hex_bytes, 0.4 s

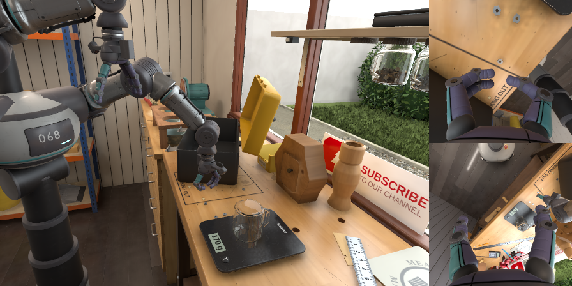R -183 104 511, 0 100 0, 46 0 89, 83, tips 0 -50 96, 8 49 97, -8 49 97. L -11 407 663, 0 100 0, -76 0 -65, 13, tips 0 12 84, 8 -12 85, -8 -12 85. Camera 462, 1 37 93, 100 -3 0

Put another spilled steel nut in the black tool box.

8008008008008008000008008008008008008008008008007FD7FB9D57FF7F97E5D86800800800800800800800800800
